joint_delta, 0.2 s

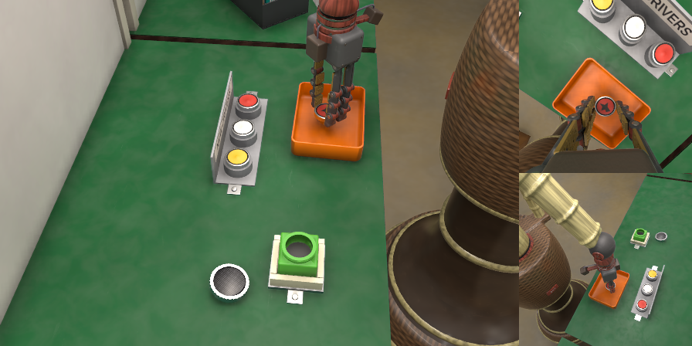R joints -26 -20 88 79 0 32 -32, 398 185 55, 0 0 -100, 85 -52 0, 43. Torso joints 254. Camera 189 922 738, 28 -59 -76, -91 -42 -1

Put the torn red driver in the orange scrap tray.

R500514507493501482589495
